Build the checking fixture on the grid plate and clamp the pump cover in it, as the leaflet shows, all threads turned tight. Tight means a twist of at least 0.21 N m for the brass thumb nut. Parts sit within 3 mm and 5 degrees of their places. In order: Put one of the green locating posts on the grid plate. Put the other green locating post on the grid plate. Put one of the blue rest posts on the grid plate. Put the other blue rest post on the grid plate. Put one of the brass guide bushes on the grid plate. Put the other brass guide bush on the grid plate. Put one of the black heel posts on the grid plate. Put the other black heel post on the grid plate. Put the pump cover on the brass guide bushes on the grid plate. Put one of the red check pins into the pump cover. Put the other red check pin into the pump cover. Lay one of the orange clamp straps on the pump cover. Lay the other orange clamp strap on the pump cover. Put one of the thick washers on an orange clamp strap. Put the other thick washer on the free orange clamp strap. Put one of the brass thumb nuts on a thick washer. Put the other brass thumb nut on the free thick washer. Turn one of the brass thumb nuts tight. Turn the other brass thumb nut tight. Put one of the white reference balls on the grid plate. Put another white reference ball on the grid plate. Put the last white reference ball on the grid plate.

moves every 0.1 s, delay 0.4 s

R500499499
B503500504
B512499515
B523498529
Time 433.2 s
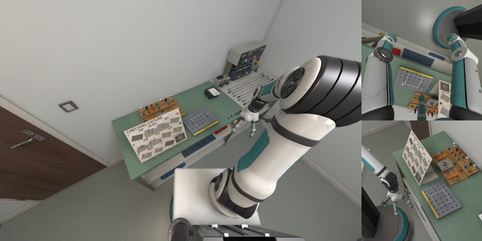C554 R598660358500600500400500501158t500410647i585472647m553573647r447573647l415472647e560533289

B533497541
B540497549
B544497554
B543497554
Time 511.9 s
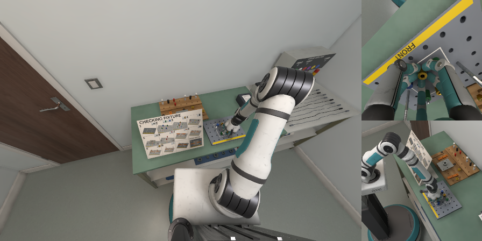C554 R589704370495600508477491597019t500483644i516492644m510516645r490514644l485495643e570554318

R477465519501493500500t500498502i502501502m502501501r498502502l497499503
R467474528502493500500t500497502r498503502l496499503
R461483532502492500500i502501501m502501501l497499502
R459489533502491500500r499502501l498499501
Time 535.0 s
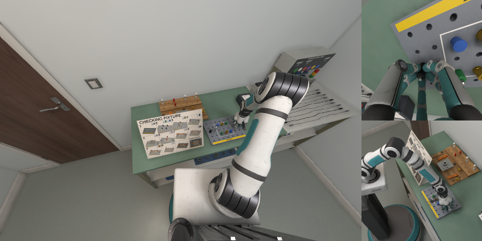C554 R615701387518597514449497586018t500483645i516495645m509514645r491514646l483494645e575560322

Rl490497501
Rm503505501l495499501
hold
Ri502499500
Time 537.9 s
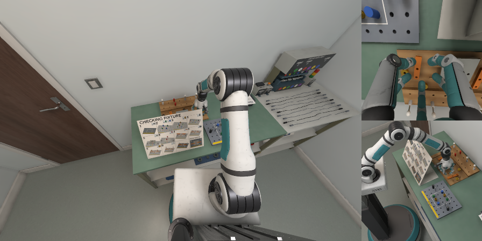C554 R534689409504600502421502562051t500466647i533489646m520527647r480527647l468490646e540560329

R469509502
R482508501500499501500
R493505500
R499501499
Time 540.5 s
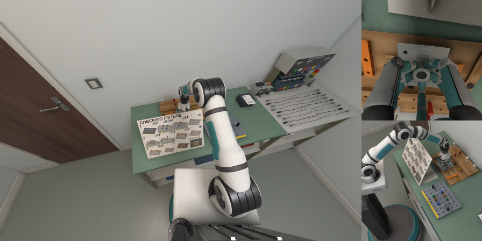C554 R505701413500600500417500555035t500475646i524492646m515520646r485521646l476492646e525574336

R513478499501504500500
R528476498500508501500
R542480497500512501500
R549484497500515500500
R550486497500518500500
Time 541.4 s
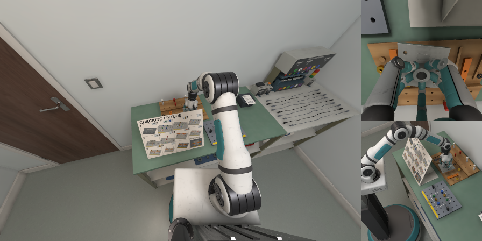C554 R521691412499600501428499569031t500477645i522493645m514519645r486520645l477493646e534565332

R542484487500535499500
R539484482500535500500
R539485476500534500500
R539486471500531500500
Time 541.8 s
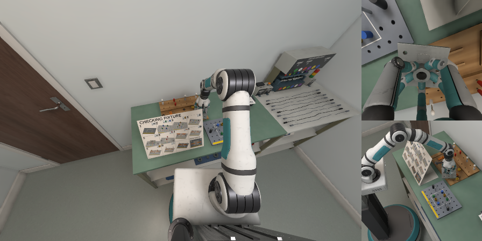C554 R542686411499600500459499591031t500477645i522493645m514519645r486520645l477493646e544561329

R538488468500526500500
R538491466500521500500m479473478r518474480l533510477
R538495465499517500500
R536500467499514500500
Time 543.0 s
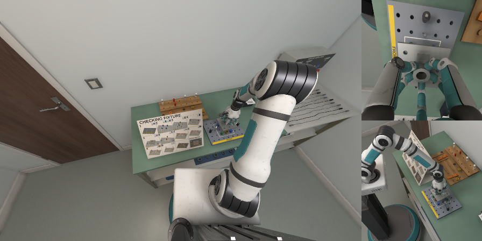C554 R586682381500600501554500584031t500477645i522493645m514519645r485519645l477492646e563548314

hold
hold
hold
hold
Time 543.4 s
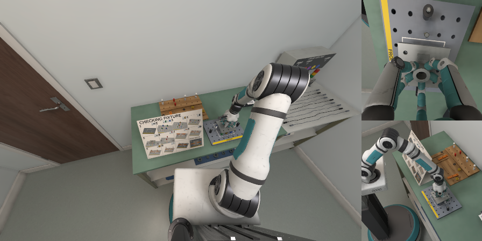C554 R587691380500600500555500583031t500477645i522493645m514519645r485519645l477492646e564551316

R499498499
Ri470509479l533511476
hold
R500498499
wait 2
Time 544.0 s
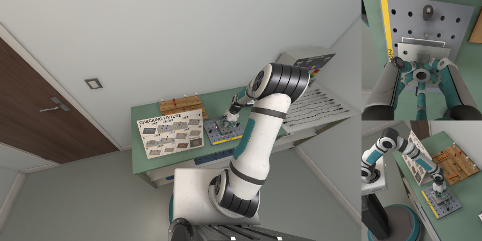C554 R586690380500600500555500583031t500477645i522493645m514519645r485519645l477492646e564551317

R500500499
R500502499500499499500
R500503499
R500503500
R500502500
R500502499
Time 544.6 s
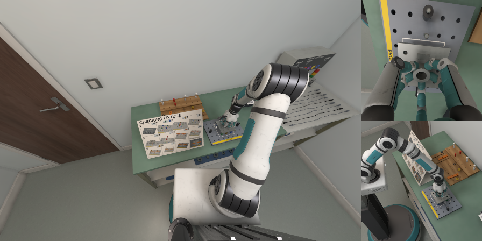C554 R586691380500600500555500583031t500477645i522493645m514519645r485519645l477492646e564551317

R500503499
R500503499
hold
hold
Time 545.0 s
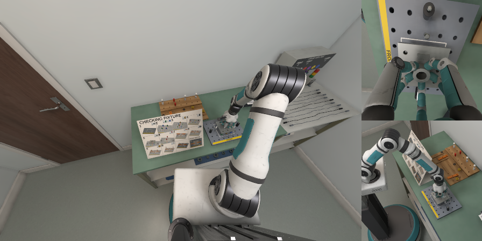C554 R586693380501600500555500584031t500477645i522493645m514519645r485519645l477492646e564552318

R500500499t500517491i476508486m484479485r514480487l526509484
Rt500506497i491503496m494492496r505493496l510503495
Rt500499500i500500501m500500501r500500501l500500501
Ri501500500m500501500r500501500l499500500
hold
Rt500500499i500500499m500500499r500500499l500500499
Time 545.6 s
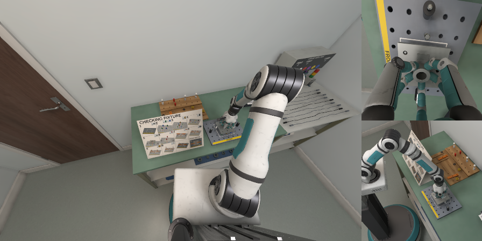C554 R586695380501600500555500584032t500476645i522493645m514519646r485520645l477492646e565553319

Rt500497499i502499499m502502499r499502499l498499499
Rt500494500i506498500m504505500r497504500l495498500
Rt500493501i508497500m505506500r496506500l493498500
Rt500496502i506498501m503504501r497504501l496499501
Rt500498501i503499501r499502501
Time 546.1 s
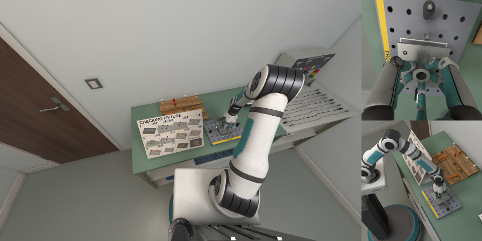C554 R586695380501600500555500584036t500474645i524492645m515521646r484521646l474491646e565553319

hold
R500497499
R500489499
R498481500
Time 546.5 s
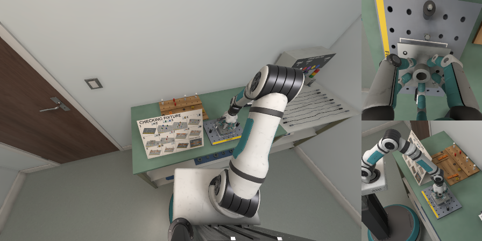C554 R586695380501600500555500584050t500467646i531490646m519526646r480527646l469490647e565553319

R488479508501497500500
R476482518501494501500
R465488526501493501500
R460494530502492501500
R457498531503490500500
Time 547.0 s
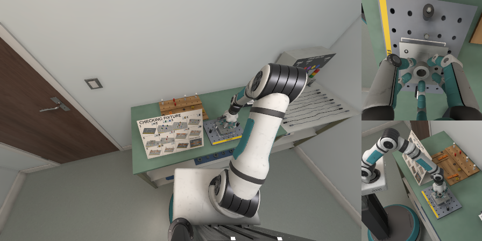C554 R586691380501600500555500584050t500467646i531490646m519526647r481527646l469490647e564551317

R457499531503489500500
R458499531503488501500
R458500530503487501500
R458501530504485501500
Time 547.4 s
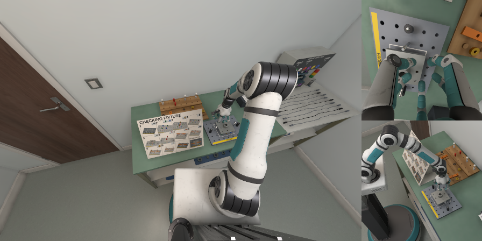C554 R572686391500600502546498589050t500467646i531490646m519526647r481527646l469490647e557551319

R458501529505484501500
R460500527505483500500
R462500525505482500500
R464500524505483500500
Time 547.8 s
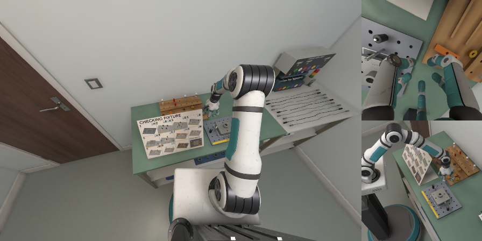C554 R553686405499600506529495596050t500467646i531490646m519526647r481527646l469490647e549556325

R466500523505483499500
R467500522505483499500
R467501521506483499500
R466501522506483499500
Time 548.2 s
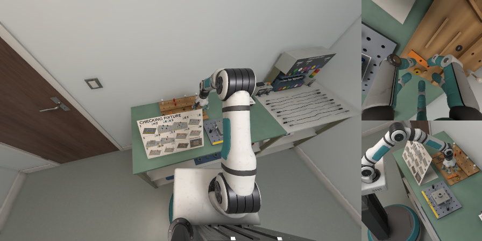C554 R535686418497599512503489599050t500467646i531490646m519526647r481527646l469490647e541562330

R465500523505483498500
R462500525505483498500
R460500527506483498500
R459501528505484498500
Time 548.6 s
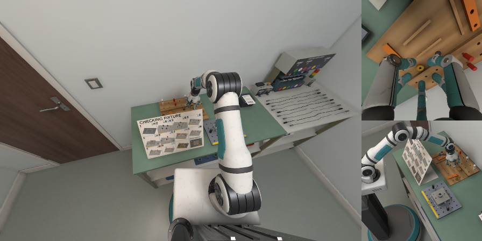C554 R520687428495598518478482596050t500467646i531490646m519526647r481527646l469490647e534568333

R459501528505486498500
R463502526504489499500
R468504523503492499500
R477506516503494499500
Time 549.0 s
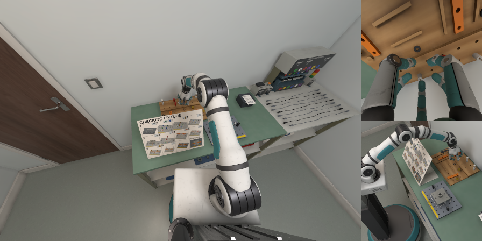C554 R503688440493597523453476585050t500467646i531490646m519526647r481527646l469490647e527578338

R486508510503496499500
R493505505502498500500
hold
hold
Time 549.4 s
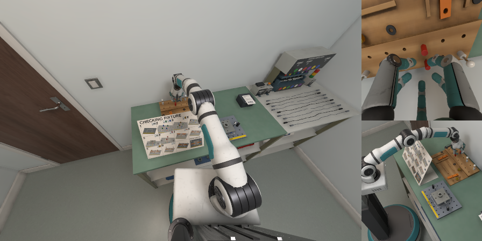C554 R487689452492596526438474574050t500467646i531490646m519526647r481527646l469490647e520596342

hold
hold
hold
hold
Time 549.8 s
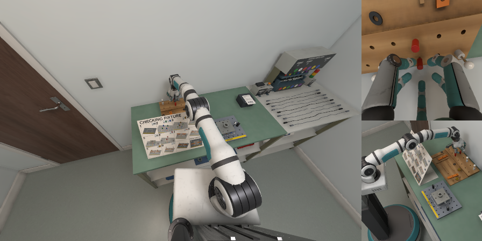C554 R482692455491596528435473571050t500467646i531490646m519526647r481527646l469490647e518605343

R502498498
hold
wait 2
Rt500502500i499501500m499498500r501498500l502501500
Rt500505500i495502500m497495500r503495500l506502500
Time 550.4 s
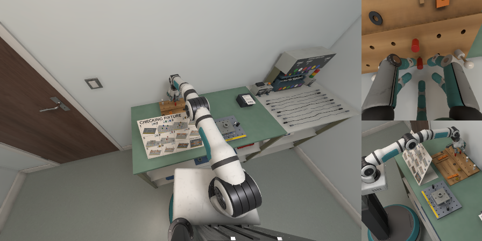C554 R483692455491595529435473571050t500467646i531490646m519526647r481527646l469490647e518605343

Rt500508500i492503500m495493500r505493500l509503500
Rt500504500i491503500m497496500r503496500l505502500
Rt500504500i496501500m497496500r503496500l505502500
Rt500503500i497501499m498498499l502501499
Rt500512494i484505491m489485491r511485491l518506490
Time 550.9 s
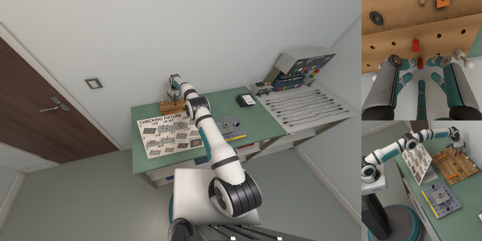C554 R483692455491595529435473571046t500469646i530490646m518525647r482525647l471490647e518604343

Rt500501500i499500500m499499500r501499500l502500500
Rt500503499i496501499m497497498r503496498l504501498
Rt500512494i485505491m490487490r510486490l515505490
Rt500498502i503499503m502503503r498503503l495499503
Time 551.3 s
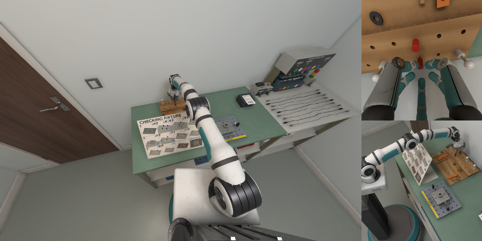C554 R483692455491595529435473571033t500475646i523493646m515519647r485520647l477493647e518605343

Rt500501500i498501499m499498500r502498499l502501500
Rt500492505i510497506m506509506r494509506l489497507
Rt500496502i507498503m504506503r496506503l493498503
Rt500496502
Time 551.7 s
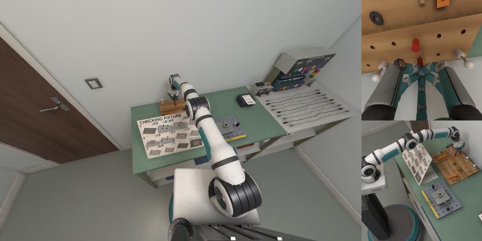C554 R483692455491595529435473571007t500486642i510496640m506509640r494508641l491496640e518605343

R502501498
R502508499
R502514500
R502513499
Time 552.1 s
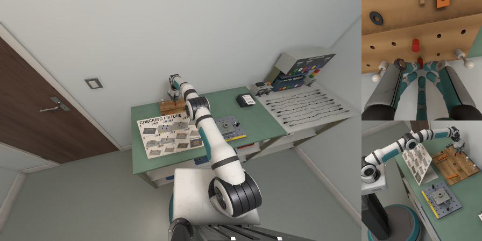C554 R483692455491595529435473571025t500479646i519494646m512516646r489516646l481494646e518605343

R501508498
R501502499500500501500
R501500499
hold
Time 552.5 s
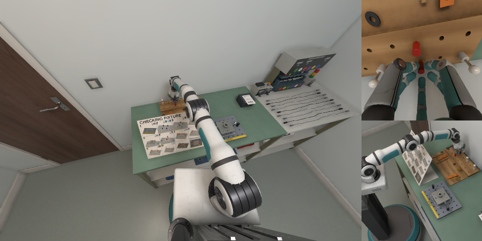C554 R483696456491596528435473571027t500478647i521493646m513518646r488517647l479493647e518608344

hold
Rt500503500i498501500m499498500r501498500l502501500
Rt500505500i496501500m497496500r503496500l505501500
Rt500505500i496501500
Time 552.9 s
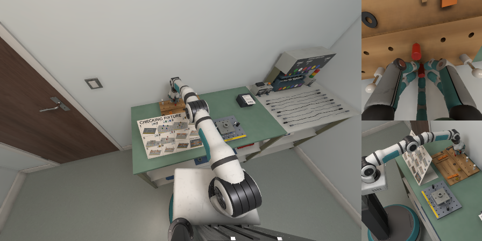C554 R483698456491595528435473571027t500478647i521493646m513518646r488517647l479493647e518610344

Rt500505500i495501500m497496500r503496500l505501500
Rt500504500i495502500m497496500r503496500l505502500
Rt500502499i498501499m499498499r501498499l502501499
Rt500511494i486505491m491487491r510487490l515505491
Rt500518488i477507483m485480482r515479481l524508482
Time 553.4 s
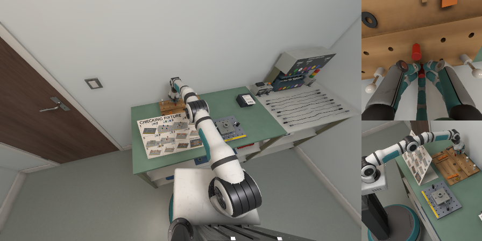C554 R483698456491595528435473571019t500483647i518494647m510514647r490514647l483494647e518610344

R501495498t500519487i476508482m484479481r516478480l525508481
R501486498t500520486i475508481m484478480r516477480l526508480
R504479497500502500500t500522485i473509479m482476478r517475478l528509478
R513476491498508501500t500523484i471509477m481475476r518474476l529509476
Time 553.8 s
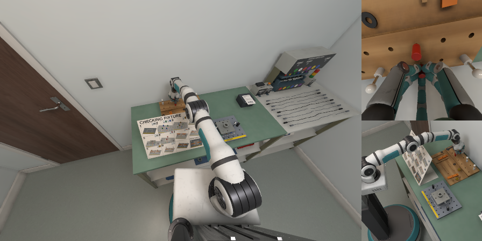C554 R483698456491596528435473571012t500486646i513496645m508511645r492511646l487496645e518610344

R525478483496514502500t500519487i475508482m484479481r515477481l525508481
R536483477495520503500t500518488i478507484m485481483r514479483l523507483
R543490472494524504500t500520487i475508481m483478480r516477480l526508480
R545495471494526503500t500518488i477507483m485480482r514479482l524507482
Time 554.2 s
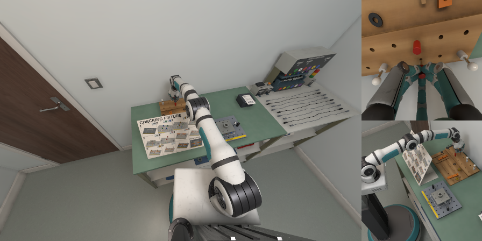C554 R484693455491596528437473573010t500487645i512496644m508510645r493511645l488496645e518606343

R545496471494528502500t500520487i475508481m483478480r516477480l526508480
R544496471494530502500t500522484i472509477m482476476r518474476l529509476
R544495472494531502500t500523484
R544496471494531501500
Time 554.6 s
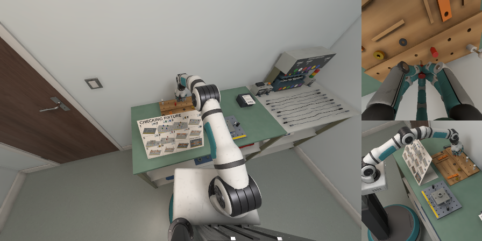C554 R500687445494597523465477591010t500487645i512496644m508510645r493511645l488496645e524586340

R544496471495532501500
R544496472495533500500
R545496472495533499500
R544496472496533499500
